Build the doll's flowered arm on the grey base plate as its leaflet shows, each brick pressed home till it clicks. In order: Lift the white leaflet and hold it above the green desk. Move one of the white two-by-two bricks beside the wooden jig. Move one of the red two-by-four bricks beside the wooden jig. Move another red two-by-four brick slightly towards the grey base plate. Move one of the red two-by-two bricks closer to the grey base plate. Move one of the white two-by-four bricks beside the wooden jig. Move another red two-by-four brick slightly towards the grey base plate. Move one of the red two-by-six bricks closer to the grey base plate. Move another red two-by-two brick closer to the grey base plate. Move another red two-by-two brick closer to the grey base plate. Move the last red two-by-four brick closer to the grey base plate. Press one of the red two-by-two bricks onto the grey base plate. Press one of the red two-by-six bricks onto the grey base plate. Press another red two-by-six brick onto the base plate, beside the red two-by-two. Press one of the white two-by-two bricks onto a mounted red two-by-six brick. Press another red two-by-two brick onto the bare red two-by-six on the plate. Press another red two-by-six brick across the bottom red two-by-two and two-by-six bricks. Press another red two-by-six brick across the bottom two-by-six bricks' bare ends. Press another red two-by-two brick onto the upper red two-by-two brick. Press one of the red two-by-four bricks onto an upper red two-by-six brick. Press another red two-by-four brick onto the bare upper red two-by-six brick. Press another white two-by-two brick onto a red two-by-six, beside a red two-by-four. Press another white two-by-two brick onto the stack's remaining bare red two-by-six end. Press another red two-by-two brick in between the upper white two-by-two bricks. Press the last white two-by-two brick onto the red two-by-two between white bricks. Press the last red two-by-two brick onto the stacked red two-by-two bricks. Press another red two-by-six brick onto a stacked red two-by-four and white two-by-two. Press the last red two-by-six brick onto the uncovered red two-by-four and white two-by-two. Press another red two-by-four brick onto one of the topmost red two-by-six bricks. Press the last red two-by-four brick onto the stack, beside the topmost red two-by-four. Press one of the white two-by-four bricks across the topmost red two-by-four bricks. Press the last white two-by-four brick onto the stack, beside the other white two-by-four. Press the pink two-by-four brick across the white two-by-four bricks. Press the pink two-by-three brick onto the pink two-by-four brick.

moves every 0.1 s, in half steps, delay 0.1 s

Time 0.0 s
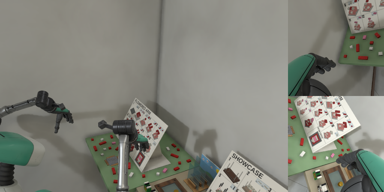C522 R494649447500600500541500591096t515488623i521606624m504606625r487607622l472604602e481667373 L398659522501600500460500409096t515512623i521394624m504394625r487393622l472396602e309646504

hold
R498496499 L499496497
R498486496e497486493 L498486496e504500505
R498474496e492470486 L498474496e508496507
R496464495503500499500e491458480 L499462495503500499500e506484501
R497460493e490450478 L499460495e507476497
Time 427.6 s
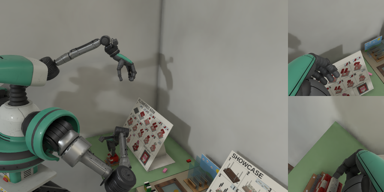C522 R462705525499600501451499587016t514525624i515566625m507545563r490543555l478542551e483661421 L481595537505593465409490460045t515483624i521423625m504423625r487423622l472420609e380584533

R495502501
R495502504
R497502505
R497502505
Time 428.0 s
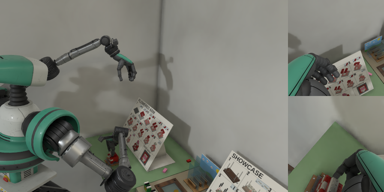C522 R461705525499600501452499588016t514525624i515566625m507545563r490543555l478542551e482661422 L481595537505594465409490460045t515483624i521423625m504423625r487423622l472420609e380584533

hold
hold
hold
R501502498t500506499i501494499
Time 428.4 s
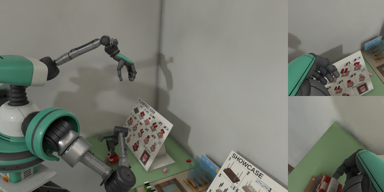C522 R461705525500600501452499588016t514524624i515566625m507545563r490543555l478542551e482662422 L481594537505594465409490460045t515483624i521423625m504423625r487423622l472420609e380584533

R502502497t500501500i500500501
R502502497t500499500i500501500
R501500498t500498500i500501500
R501496498t500497500i500501499
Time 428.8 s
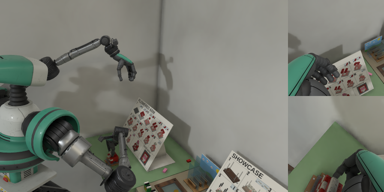C522 R461705525499600501452499588019t514523624i515568626m507545563r490543555l478542551e482661422 L481595537505593465409490460045t515483624i521423625m504423625r487423622l472420609e380584533

R501490498t500497500i500502500
R500478500t500495500i500507500m500499504r500498504l500499503
R498470503t500498500m500500506r500499503
R493470515505500503500t501499500m500500506r500498507l501498506
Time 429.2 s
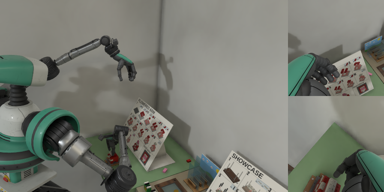C522 R461701525500600501452499588026t514518624i515574626m507544567r490542558l478541553e483660422 L481595537505594465409490460045t515483624i521423625m504423625r487423622l472420609e380584533

R489476526510502506500m500500506r500499504l500499503
R489484526510502506500m500499505l500500503
R491490518509500505500r500500502l500500502
R495494509m500500502
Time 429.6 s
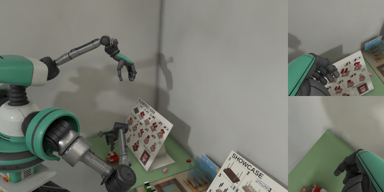C522 R459697530496600508453491588026t515518624i515575626m507543573r490541563l478540557e482662424 L481595537505593465409490460045t515483624i521423625m504423625r487423622l472420609e380584533

R498498503503500502500r500500502
Rr500500502l501500501
hold
R501502498
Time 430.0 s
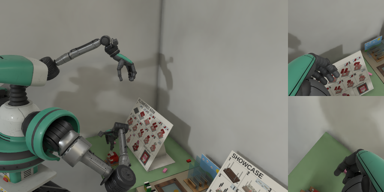C522 R459697531495599509453489588026t515518624i515575626m507543574r490541565l479540559e482662424 L481595537505594465409490460045t515483624i521423625m504423625r487423622l472420609e380584533

R498512496r500499501l500499501
R494524494501500498500
R493528496
R497526498
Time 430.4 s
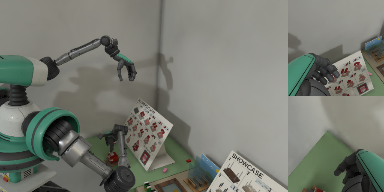C522 R458701530495599510453489587026t515518624i515575626m507543574r490540566l478539560e481663423 L481595537505594465409490460045t515483624i521423625m504423625r487423622l472420609e380584533

R497526501
R499534502
R499536502t500501501
R502532501
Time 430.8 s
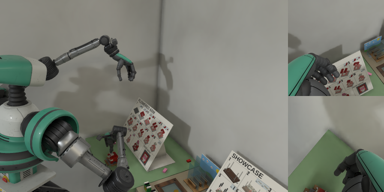C522 R458701530497599510453490588026t515518623i515575626m507543574r490540566l478539560e481663423 L480594536505594465409491460045t515483624i521423625m504423625r487423622l472420609e380584533

R502512501
R503494502t501501502
R504492512
R505498519
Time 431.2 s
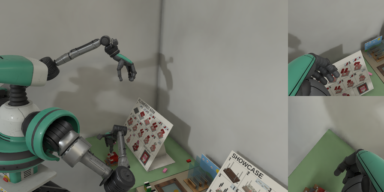C522 R458701531496600509453490588025t515519625i515575626m507543574r490540566l478539560e481663424 L481595538505593465409490460045t515483624i521423625m504423625r487423622l472420609e380584533

R501518514t500500499
R497532505
R497534501
R497530501t500502500
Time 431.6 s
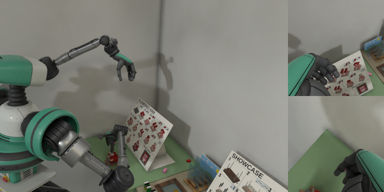C522 R458702533496599510453490588027t514518624i515575626m507543574r490540566l478539560e481664426 L480594536505594465409491460045t515483624i521423625m504423625r487423622l472420609e380584533

R500510500
R499492497
R499488490t501502501
R499496483502500501500t500501500
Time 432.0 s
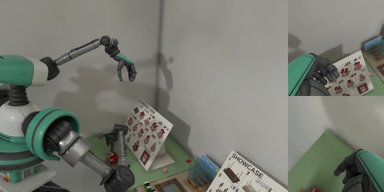C522 R459701532496600509453490588025t515519624i515575626m507543574r490540566l478539560e481664425 L481595538505593465409490460045t515483624i521423625m504423625r487423622l472420609e380584533

R497518486
R496532495t500499500
R497534501
R497530501
